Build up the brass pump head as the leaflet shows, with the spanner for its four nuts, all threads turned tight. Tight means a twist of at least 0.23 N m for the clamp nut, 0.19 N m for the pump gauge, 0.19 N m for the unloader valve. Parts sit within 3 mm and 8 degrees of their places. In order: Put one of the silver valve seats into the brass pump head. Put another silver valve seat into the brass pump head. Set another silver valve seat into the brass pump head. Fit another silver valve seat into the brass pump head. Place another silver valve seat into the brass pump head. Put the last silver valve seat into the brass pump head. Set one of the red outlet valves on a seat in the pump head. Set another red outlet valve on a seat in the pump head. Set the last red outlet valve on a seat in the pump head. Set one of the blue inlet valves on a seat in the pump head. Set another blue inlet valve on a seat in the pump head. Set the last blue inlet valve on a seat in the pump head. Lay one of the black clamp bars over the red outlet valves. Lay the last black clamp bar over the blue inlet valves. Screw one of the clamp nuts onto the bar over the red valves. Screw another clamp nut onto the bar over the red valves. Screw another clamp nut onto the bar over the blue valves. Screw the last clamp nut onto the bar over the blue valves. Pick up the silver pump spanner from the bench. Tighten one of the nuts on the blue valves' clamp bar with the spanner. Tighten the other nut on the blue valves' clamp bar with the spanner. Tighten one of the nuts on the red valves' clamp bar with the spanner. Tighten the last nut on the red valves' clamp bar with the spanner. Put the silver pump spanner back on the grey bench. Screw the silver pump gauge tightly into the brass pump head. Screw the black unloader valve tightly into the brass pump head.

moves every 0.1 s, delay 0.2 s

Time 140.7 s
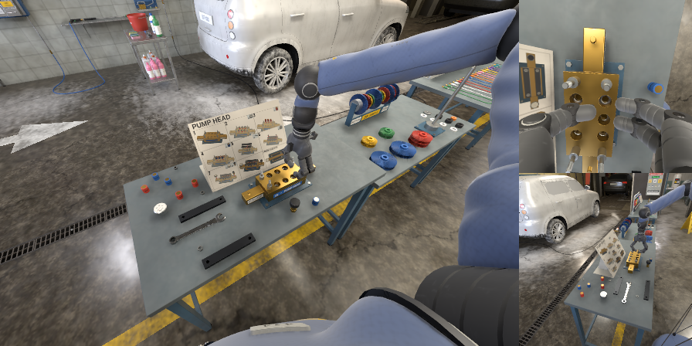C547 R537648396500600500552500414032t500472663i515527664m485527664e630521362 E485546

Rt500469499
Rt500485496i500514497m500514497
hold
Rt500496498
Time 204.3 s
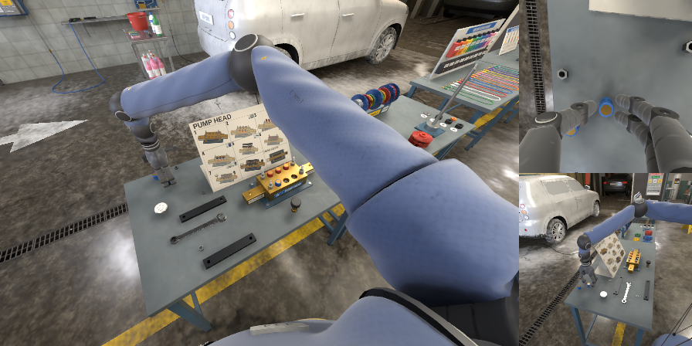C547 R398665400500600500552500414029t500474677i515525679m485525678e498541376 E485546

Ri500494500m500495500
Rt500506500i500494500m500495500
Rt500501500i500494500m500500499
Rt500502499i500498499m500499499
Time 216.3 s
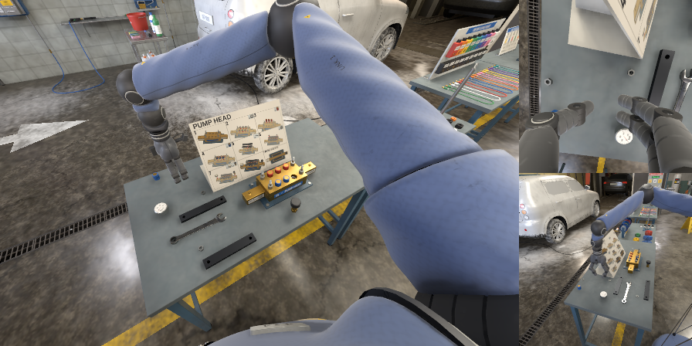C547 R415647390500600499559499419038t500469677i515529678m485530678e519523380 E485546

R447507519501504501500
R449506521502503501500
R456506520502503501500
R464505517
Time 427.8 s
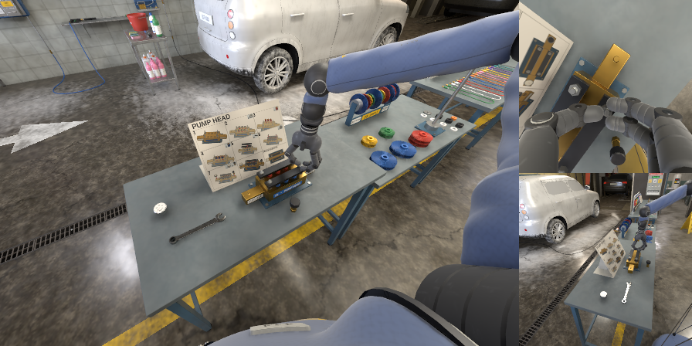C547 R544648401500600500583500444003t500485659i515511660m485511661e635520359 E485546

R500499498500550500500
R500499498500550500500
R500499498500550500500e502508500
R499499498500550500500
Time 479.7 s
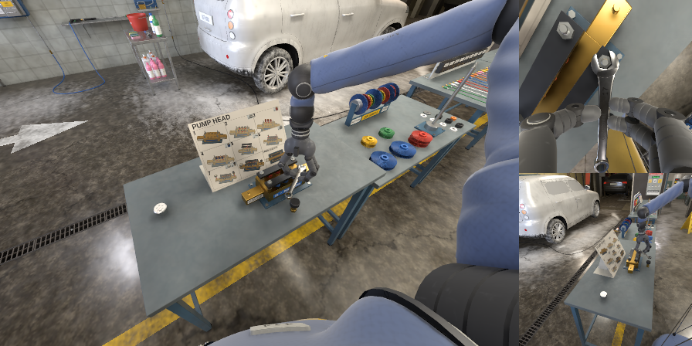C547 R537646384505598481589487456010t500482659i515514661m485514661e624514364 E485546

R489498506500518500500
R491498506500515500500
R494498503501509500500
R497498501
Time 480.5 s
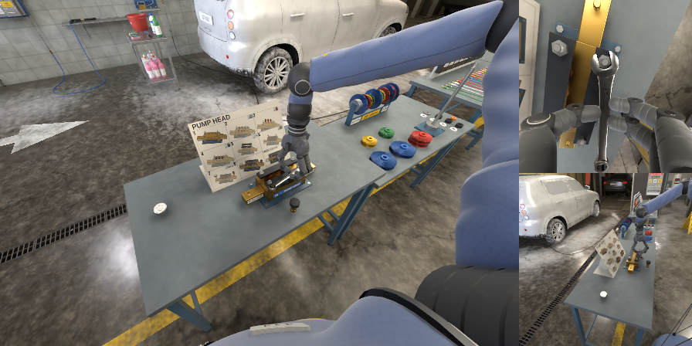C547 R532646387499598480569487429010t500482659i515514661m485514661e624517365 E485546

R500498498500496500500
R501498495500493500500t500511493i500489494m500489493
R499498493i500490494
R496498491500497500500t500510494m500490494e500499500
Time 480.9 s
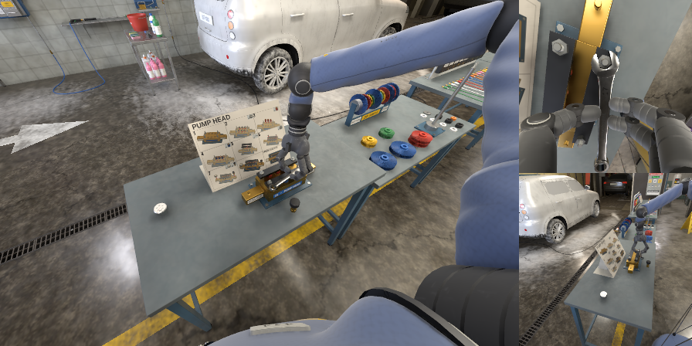C547 R532646387499598480571487431010t500482659i515514661m485514661e625518365 E485546

R495498490e499498500
R495497489
R496494491m500491494
R497491493i500491495
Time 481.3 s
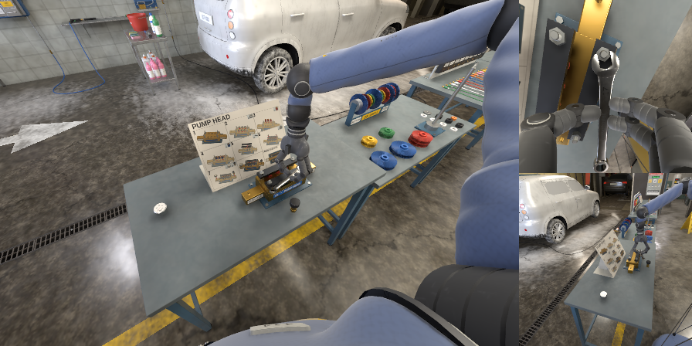C547 R531645383500598480573487433010t500482659i515514661m485514661e624516365 E485546

R498487496
R499484498500499500500
R501483502500494500500
R503485506501488500500
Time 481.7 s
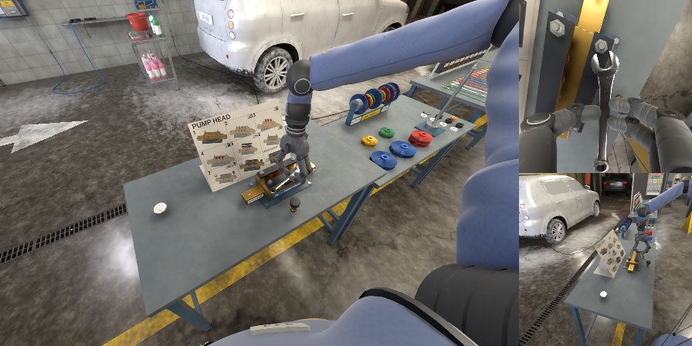C547 R531642382500598480574487434010t500482659i515514661m485514661e624515364 E485546

R504489510501484500500
R505494511501482500500e491491502
R505497511500481500500e490492503
R506498512500481500500e490493503
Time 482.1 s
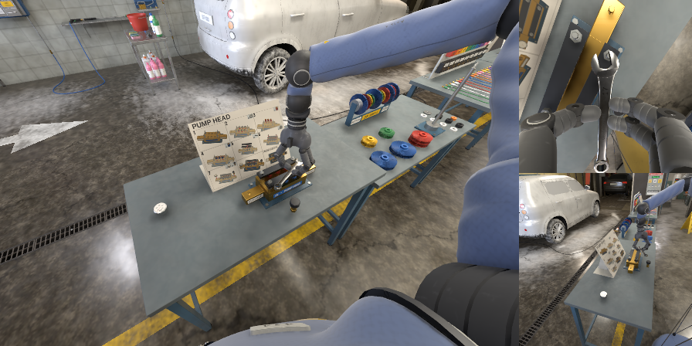C547 R532637385503598481584488448010t500482659i515514661m485514661e623511363 E485546

R506498512500481500500
R505499512500481499500
R505502511500481499500
R504505510500483499500
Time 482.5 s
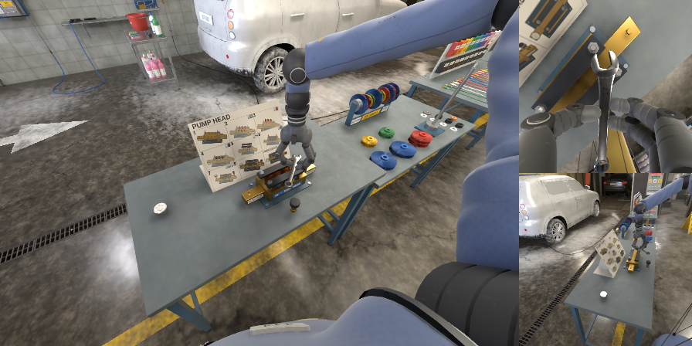C547 R535637390508598482596488473010t500482659i515514661m485514661e619508364 E485546

R503508506500488500500
R501509502500494500500
R501506500
hold
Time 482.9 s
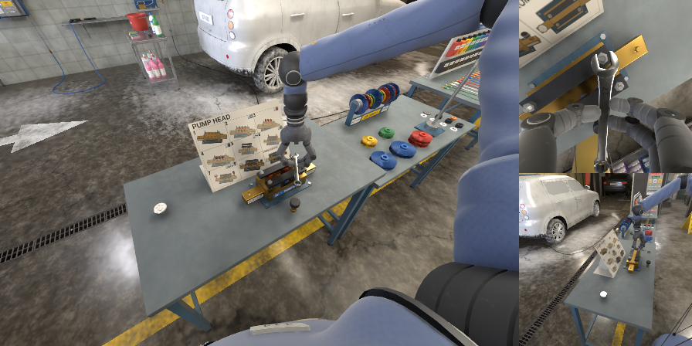C547 R537640394512598484599487494010t500482659i515514661m485514661e615507366 E485546

R499498499501500500500
hold
hold
R499498498
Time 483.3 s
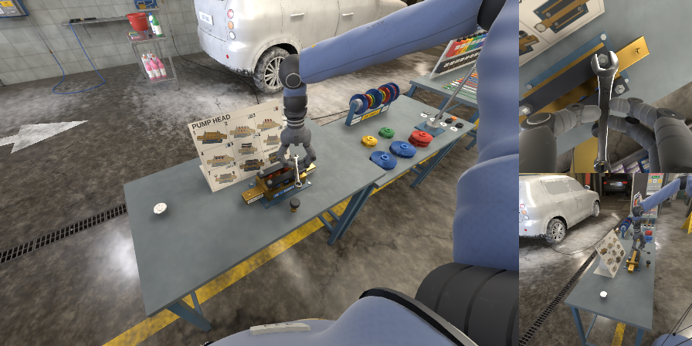C547 R537641394512598485599487494010t500482659i515514661m485514661e615508367 E485546

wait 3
R500499494
R501500490
R501500487500501500500
R501501488e502501499
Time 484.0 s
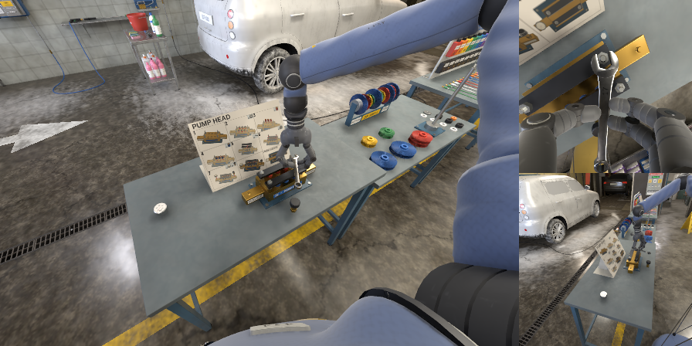C547 R537642393512598485599487494010t500482659i515514661m485514661e615508366 E485546

R500503492
R499505496
R499505499
R499505501
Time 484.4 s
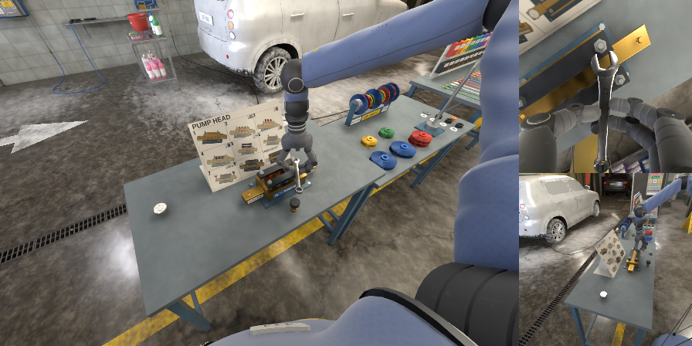C547 R538643390512598485599487494010t500482659i515514661m485514661e617508366 E485546

R499503502
R498500502
R498498502
R498498502
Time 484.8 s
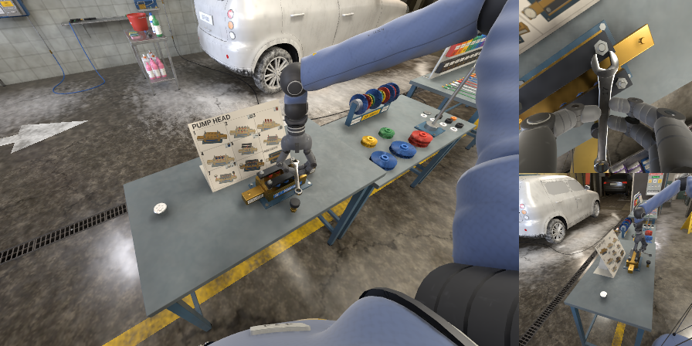C547 R538646390512598484599487493010t500482659i515514661m485514661e616510367 E485546

R499498501
hold
Rt500509495
hold
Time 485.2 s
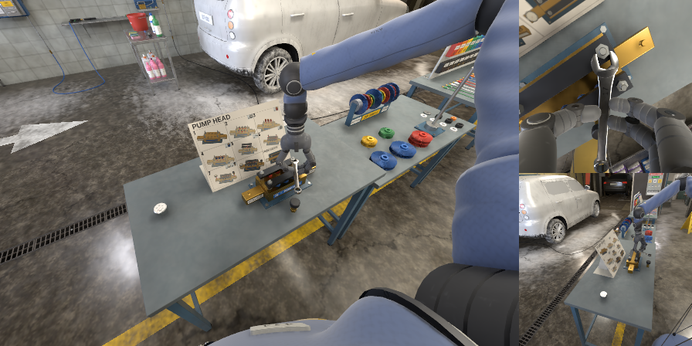C547 R537646392512598484599487493010t500482659i515514661m485514661e616510367 E485546

R499498499
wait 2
R498498502t500512493i500488493m500488493
R498498505t500513492
R498498506
R497498506500501500500
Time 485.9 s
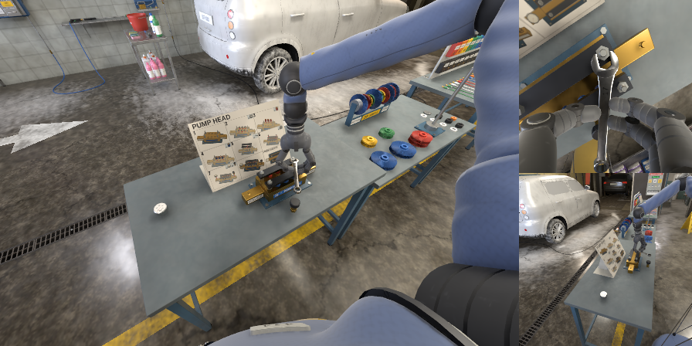C547 R537646392512598484599487493010t500482659i515514661m485514661e615510367 E485546

R494498503500506500500
R491498501500512500500
R488498501500517500500
R487498502500520500500
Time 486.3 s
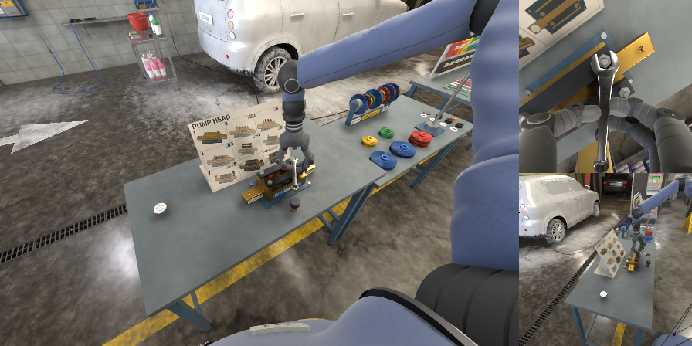C547 R536646395511598484598487488010t500482659i515514661m485514661e614511368 E485546

R486498503500522500500e498507503
R487498504500522500500
R487498505501521500500
R488498506501521500500
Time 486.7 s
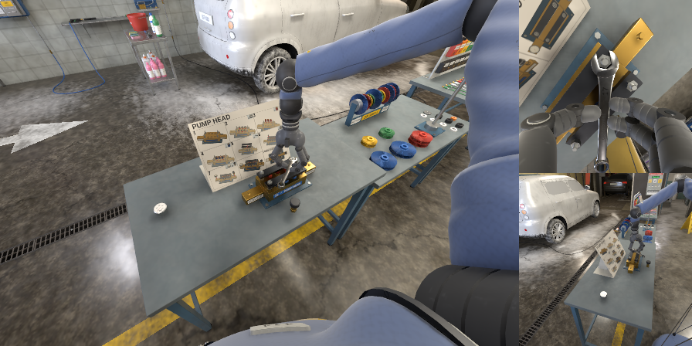C547 R530646396506598481591487460010t500482659i515514661m485514661e614513369 E485546

R488498507500522500500
R489498508500522500500
R489498509501522500500
R490498509501521500500
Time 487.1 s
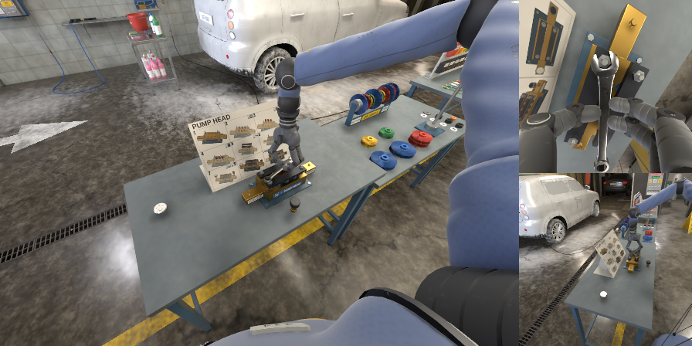C547 R525646399500598480574486434010t500482659i515514661m485514661e614517370 E485546

R491498510501521501500e504509500
R492498510500521501500e505506499
R493498510500519500500e504508500
R495498508501516500500e504508500
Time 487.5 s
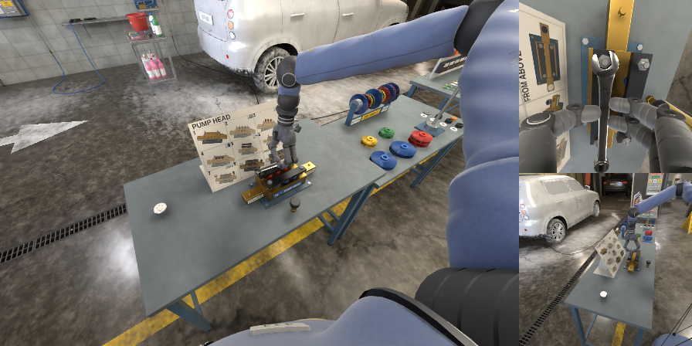C547 R522646403494598481550487414010t500482659i515514661m485514661e616520370 E485546

R497498505501510500500
hold
hold
hold
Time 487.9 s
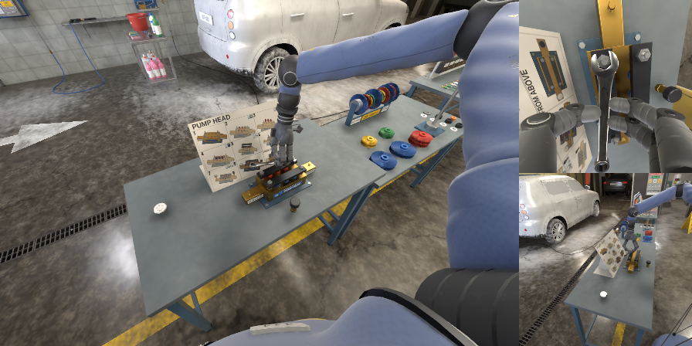C547 R520646406491598482533486407010t500482659i515514661m485514661e617522370 E485546

hold
R498498503500505500500
R497498506500511500500
R497498508501513500500
R498497507501513500500
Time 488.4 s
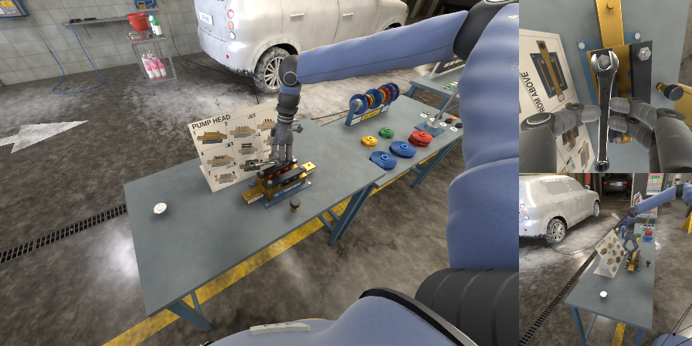C547 R520646407490598483529486405010t500482659i515514661m485514661e617523370 E485546

R498497505
R499498502
R499498501501501500500
hold
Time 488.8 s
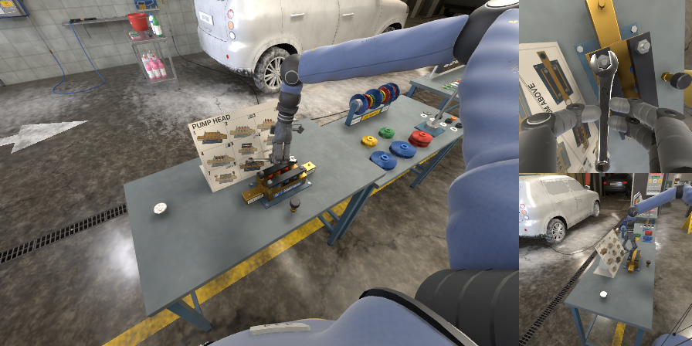C547 R519646409488598484515486402010t500482659i515514661m485514661e618525370 E485546

hold
hold
R499498498500497500500
R498498495500494500500t500511493i500489494m500488493
R496498494500495500500i500490495m500489494
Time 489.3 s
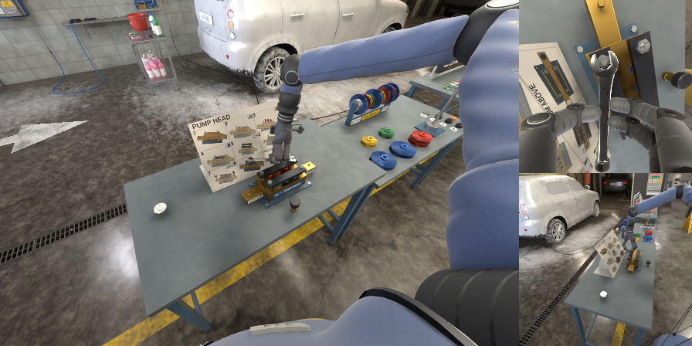C547 R519646409487598485515487402010t500482659i515514661m485514661e618525370 E485546

R492498493t500510494
R490498493m500490494
R491497494i500491495
R493494495t500509494
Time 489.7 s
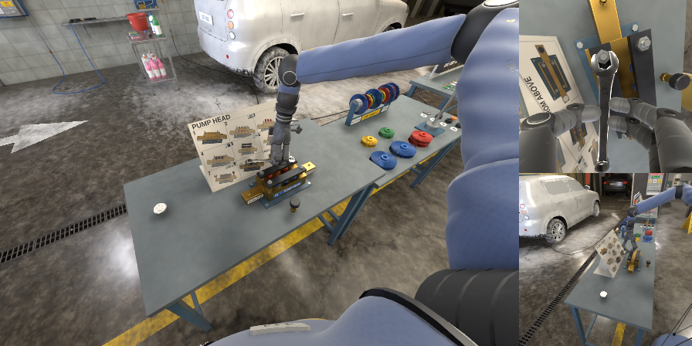C547 R517646407488598484520486403010t500482659i515514661m485514661e617524370 E485546

R495490496
R497486497e498493499
R498484497500498500500
R495484492501494500500
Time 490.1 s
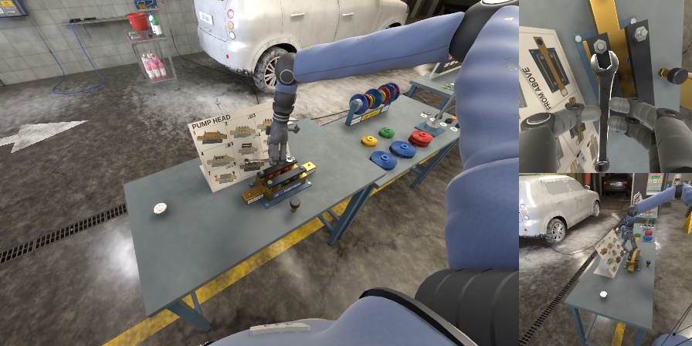C547 R515643406488598484520487403010t500482659i515514661m485514661e616524371 E485546

R492487486501489500500
R488491480501484500500
R486493478501481499500
R486495477501480499500
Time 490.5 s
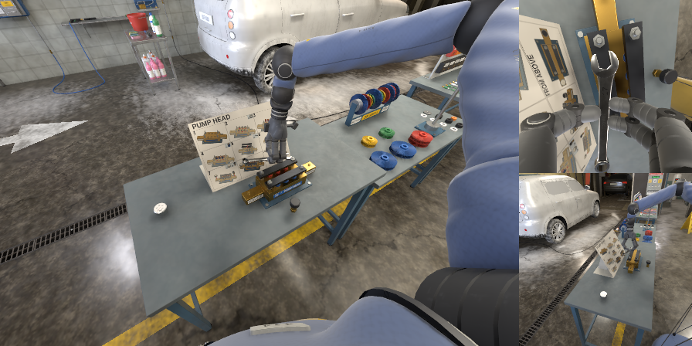C547 R513638402490598484530488406010t500482659i515514661m485514661e615519370 E485546

R486496477500481500500e482492505
R487498476500481500500e483490504
R487498477500481500500e482492505
R487498477500481500500
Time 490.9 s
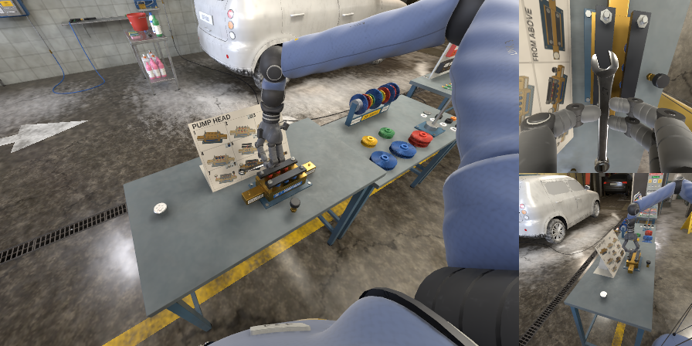C547 R507637393495598483555488417010t500482659i515514661m485514661e609515372 E485546

R486498478499481500500
R486499477499480500500
R486500477499481500500
R487502477499482500500
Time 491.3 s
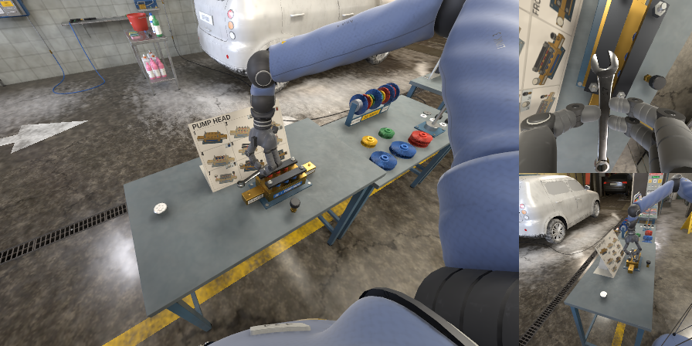C547 R502637384500598482576488436010t500482659i515514661m485514661e601512374 E485546

R488505479498483500500
R492507486498488500500
R496508492499494500500e490502503
R499505496e496502501
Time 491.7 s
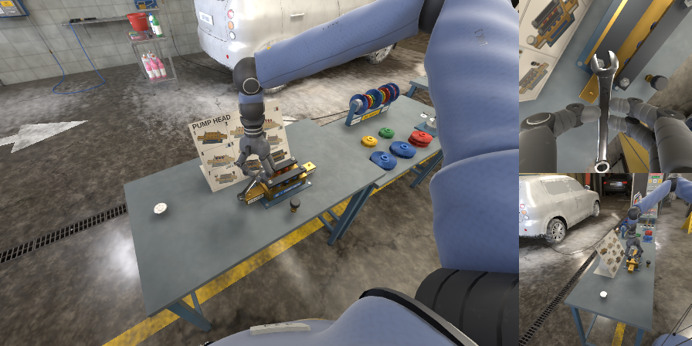C547 R497639376505598481590487458010t500482659i515514661m485514661e592511377 E485546

R499501498
hold
hold
hold
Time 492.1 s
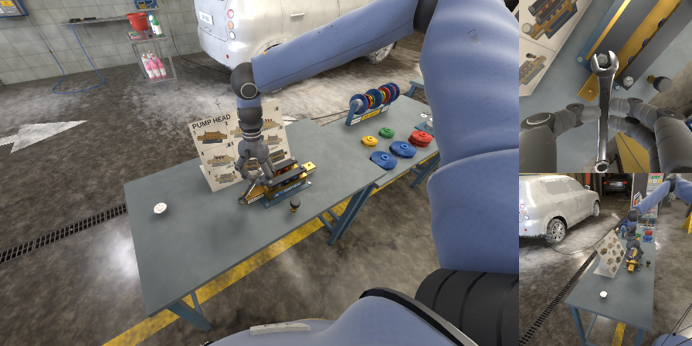C547 R497641375506598481591487460010t500482659i515514661m485514661e590511377 E485546

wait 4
R497499495501501500500
R496499490501502500500
R495500488500503499500
R495501489500503499500
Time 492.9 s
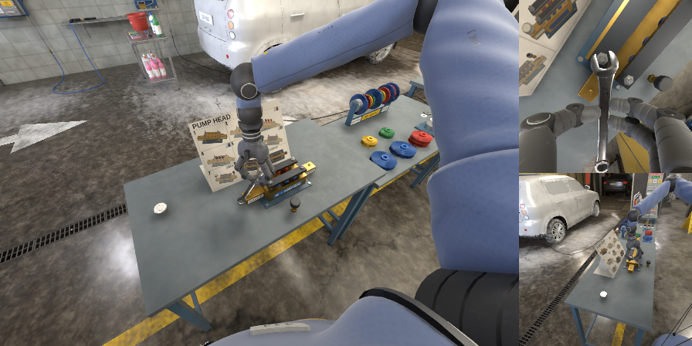C547 R496642374505598481591487459010t500482659i515514661m485514661e590511377 E485546

R496504493500502500500
R498506496
R500506499500501500500
R500505500
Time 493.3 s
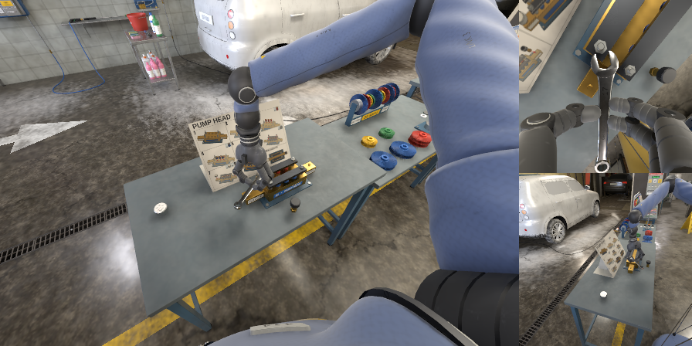C547 R495643370505598481589487456010t500482659i515514661m485514661e589513378 E485546

R499502501
R499500502
R500498503
R500498503
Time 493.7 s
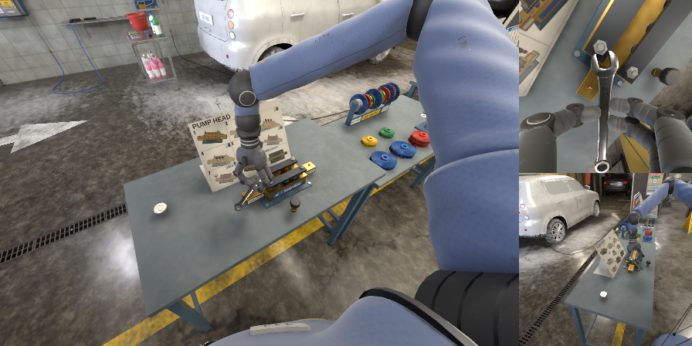C547 R495645371505598481589487456010t500482659i515514661m485514661e588514379 E485546

hold
hold
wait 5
R500499502t500512493i500489494m500488493
R501499504i500488493m500487492
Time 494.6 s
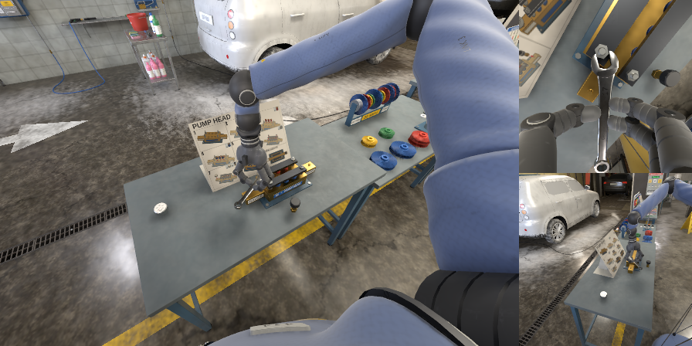C547 R495645372505598481589487456010t500482659i515514661m485514661e589515379 E485546

R501499505t500513492
R500498504
R500498504
R500498504500501500500
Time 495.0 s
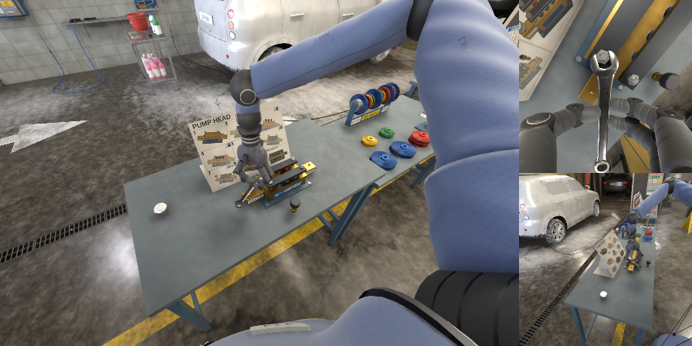C547 R496646374505598481589487456010t500482659i515514661m485514661e589515379 E485546

R497499504500505500500
R493499503501511500500
R491499505501516500500
R490498506500519500500e504507501
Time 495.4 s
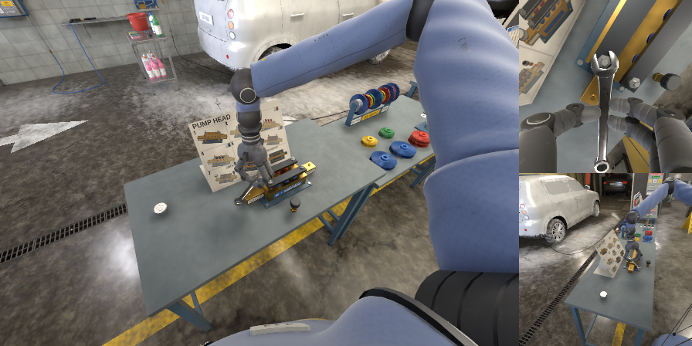C547 R495646376504598480587487452010t500482659i515514661m485514661e589515379 E485546

R490498507500519500500e504507501
R490498508500520500500e505509501
R490499509500520500500e507510501
R491499509501520501500e507509500
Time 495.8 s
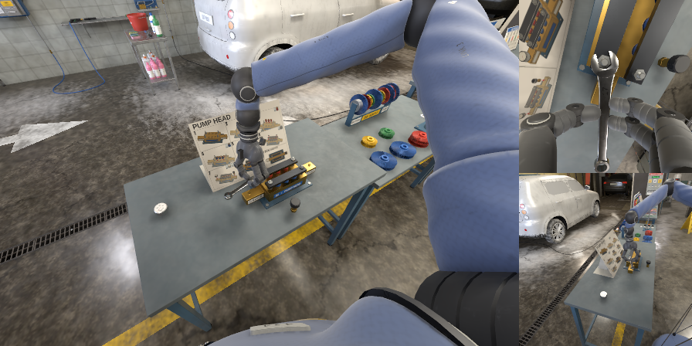C547 R491646379500598480571486431010t500482659i515514661m485514661e590518380 E485546

R492498509501520500500
R493498510500520500500
R493498511500520501500
R494498511501520501500
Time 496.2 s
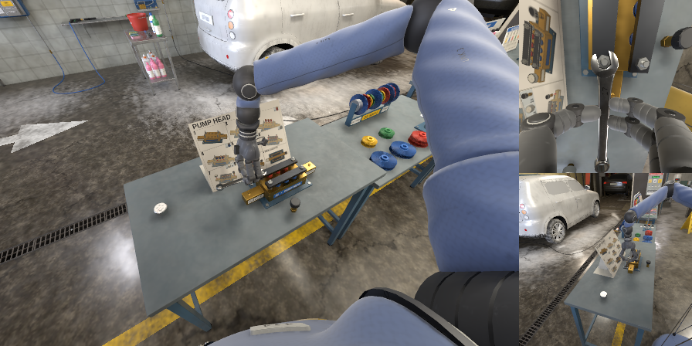C547 R488646383494598481548486413010t500482659i515514661m485514661e592521380 E485546

R495498511501519500500
R496498511500519500500
R497498510500517500500
R498498509501515500500e506504499
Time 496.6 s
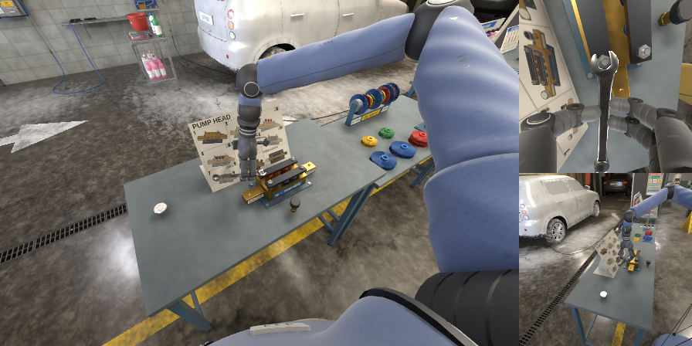C547 R485646387489598484522487403010t500482659i515514661m485514661e595525380 E485546

R498498505501509500500e504501499
R499498502
hold
hold
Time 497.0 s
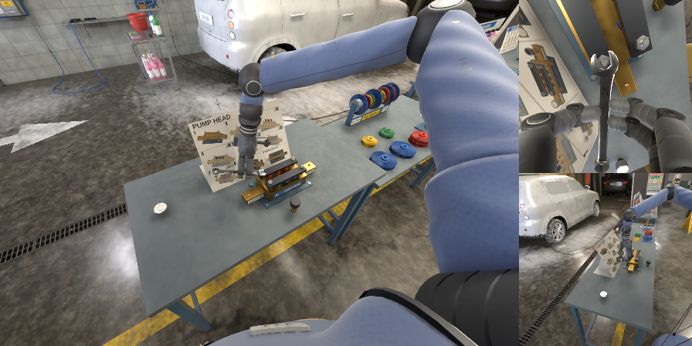C547 R485646390486598486506487401010t500482659i515514661m485514661e597526380 E485546

hold
R499498497501496500500t500512493i500489494m500488493
R499498494501492500500
R496498493500493500500t500510494i500490495m500489494
R493498494
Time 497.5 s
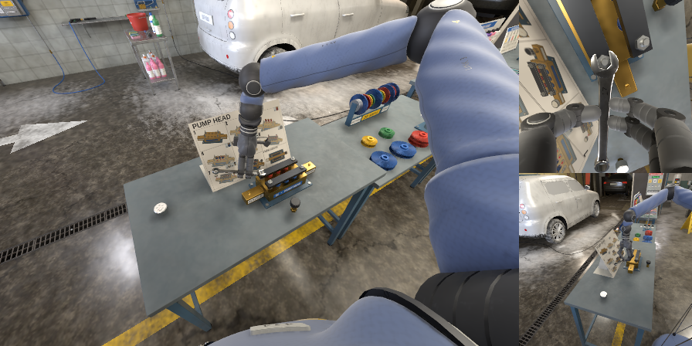C547 R485646390487598486507487401010t500482659i515514661m485514661e597526380 E485546

R491498495i500491495m500490494
R490498495
R491495495
R493492496t500509495
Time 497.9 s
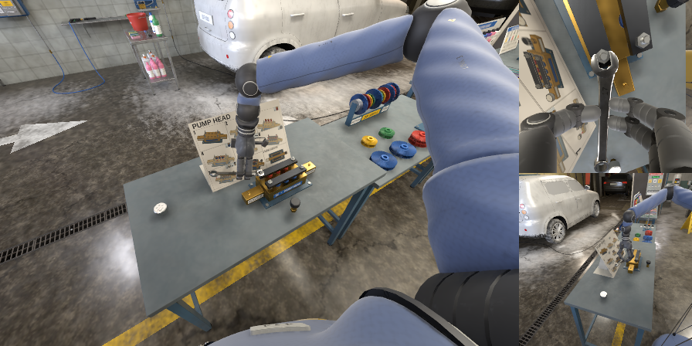C547 R483645388487598485513487402010t500482659i515514661m485514661e594526380 E485546

R496487497501500501500
R497485497
R496487494503499500500
R492494488504497499500e491492501
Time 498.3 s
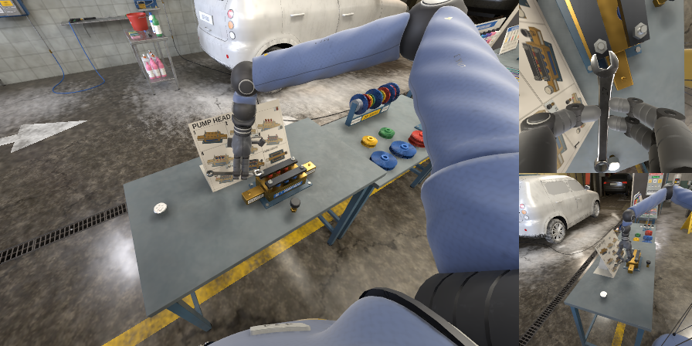C547 R480643387487598485513487402010t500481659i515514661m485514661e593525380 E485546

R485501480504495498500e481495504
R478508473503493498500e471500507
R472515464502491497500e460503509
R469518460502490496500e451505510
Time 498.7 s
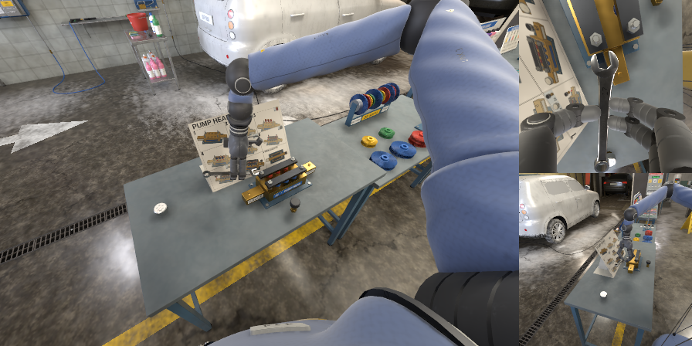C547 R477641383488599490517492402010t500481659i515514661m485514661e589521381 E485546

R467521457502489496500
R466521457502489496500
R468523458501490497500
R471522462501490497500
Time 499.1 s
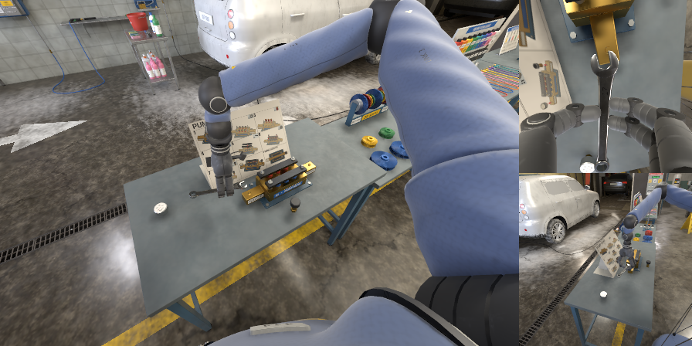C547 R465648368495600492530493405010t500481659i515514661m485514661e569523385 E485546

R477519469501492497500e455511501
R482516477501494498500e466509500
R487511484500496499500e479508500
R492509488500497499500e485508500
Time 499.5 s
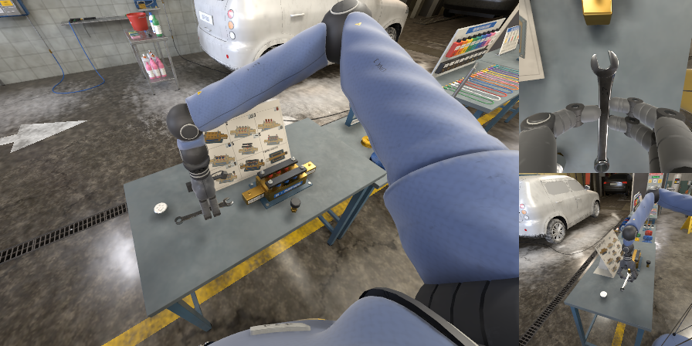C547 R454658352501600493543493410010t500481659i515514661m485514661e547528386 E485546

R494508491500498499500e488508500
R494509491500498500500e488509499
R493510492500498500500
R494510493
